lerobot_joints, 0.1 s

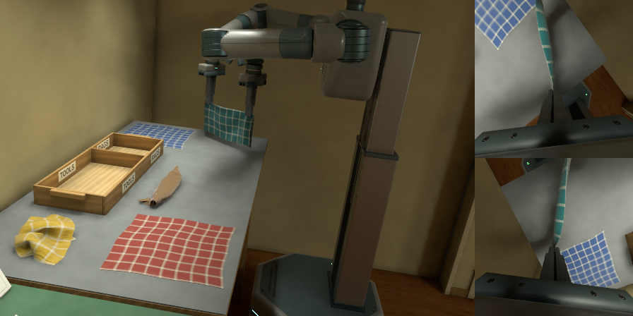R joints 98 41 -115 106 90 -69 -83, 586 -231 168, 0 0 -100, 54 84 0, 2. L joints 83 1 -98 114 81 -85 81, 394 -108 168, 0 1 -100, -54 -84 0, 2. Torso joints 800. Base. Camera 253 1677 604, 9 -94 -34, -99 -13 10
{"right_j1.pos": 97.6, "right_j2.pos": 40.9, "right_j3.pos": -114.7, "right_j4.pos": 106.1, "right_j5.pos": 89.8, "right_j6.pos": -69.4, "right_j7.pos": -83.3, "right_grip.pos": 2, "left_j1.pos": 83.5, "left_j2.pos": 0.6, "left_j3.pos": -98.2, "left_j4.pos": 113.6, "left_j5.pos": 80.8, "left_j6.pos": -85.4, "left_j7.pos": 81.2, "left_grip.pos": 2, "t1.pos": 800.2, "forward.pos": 0.0, "left.pos": 0.0, "turn_left.pos": 0.0}

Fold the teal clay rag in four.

{"right_j1.pos": 97.2, "right_j2.pos": 38.2, "right_j3.pos": -114.4, "right_j4.pos": 103.6, "right_j5.pos": 90.7, "right_j6.pos": -69.2, "right_j7.pos": -96.3, "right_grip.pos": 0, "left_j1.pos": 82.5, "left_j2.pos": -3.5, "left_j3.pos": -97.6, "left_j4.pos": 111.2, "left_j5.pos": 80.1, "left_j6.pos": -86.3, "left_j7.pos": 95.9, "left_grip.pos": 0, "t1.pos": 801.3, "forward.pos": 0.0, "left.pos": 0.0, "turn_left.pos": 0.0}
